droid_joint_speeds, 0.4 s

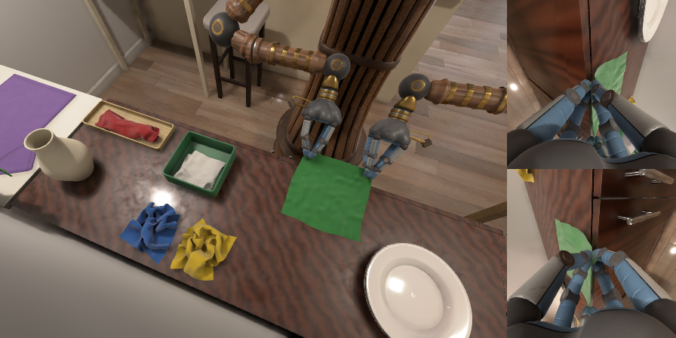R joints 56 50 -127 132 -10 -89 -52, 548 -72 39, 74 4 -67, -50 69 -52, 0, tips 0 -9 180, 13 2 182, 1 10 183, -12 -2 183. L joints 58 65 -134 135 -8 -82 -40, 548 140 40, 75 -6 -66, 52 67 53, 1, tips 0 9 183, 12 -2 184, 1 -12 183, -11 0 184. Torso joints 353. Base. Camera 1036 -112 745, -44 -15 -88, -35 93 2

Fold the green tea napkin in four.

[-0.04, -0.01, 0.32, 0.13, 0.49, -0.19, -0.20, 1.00, 0.000, 0.000, 0.000, 0.000, 0.000, 0.000, 0.000, 0.000, 0.000, 0.000, 0.000, 0.000, -0.02, 0.12, 0.29, 0.14, 0.57, -0.04, -0.13, 1.00, 0.000, 0.000, 0.000, 0.000, 0.000, 0.000, 0.000, 0.000, 0.000, 0.000, 0.000, 0.000, 0.001, 0.000, 0.000, 0.000]
